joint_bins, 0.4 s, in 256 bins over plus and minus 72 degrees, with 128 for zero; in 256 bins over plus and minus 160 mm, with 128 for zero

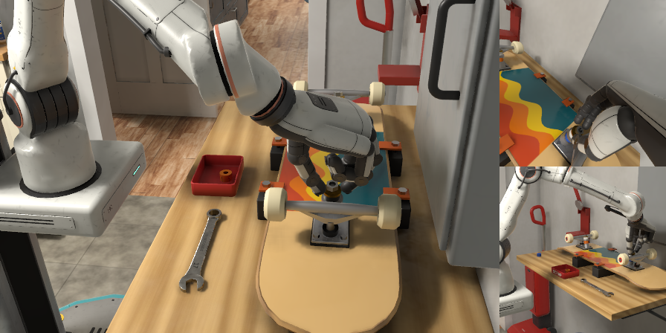R joints 35 20 93 32 69 -97, 641 -198 143, 6 22 -97, 93 34 13, 20, tips 21 46 176, 34 87 178, 9 87 178, -14 58 93, -31 57 83. Torso joints 492. Base. Camera 647 -903 573, -16 85 -50, 99 16 -4

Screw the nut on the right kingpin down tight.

129 155 89 100 189 65 36 128 128 128 128 128 128 128 128 128 128 128 128 128 127 129 128 128 128 128
